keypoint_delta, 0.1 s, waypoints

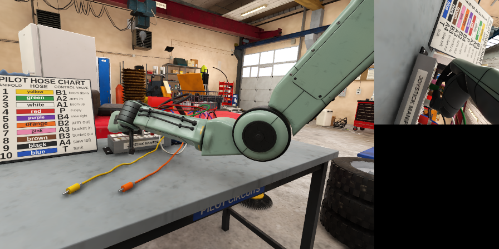R -220 172 756, 22 38 90, -96 -6 26, 5, tips 22 39 128, 24 71 131, 8 55 75, -13 52 67. Camera 1100, 1 18 98, 100 -4 0

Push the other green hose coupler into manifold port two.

R499501500511502498491501503t500492501i499509499m500499507r500498506
